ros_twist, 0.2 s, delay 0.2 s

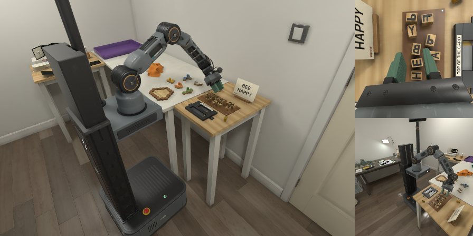R 589 -154 92, 3 -67 -74, -100 -4 0, 35. Base. Camera -315 -841 702, 51 63 -59, 75 -66 -5

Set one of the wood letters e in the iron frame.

twist: {linear: {x: 0.001, y: -0.003, z: -0.002}, angular: {x: 0.00, y: 0.00, z: 0.00}}
gripper: {position: 0.035}
cmd_vel: {linear: {x: 0.000, y: 0.000}, angular: {z: 0.00}}
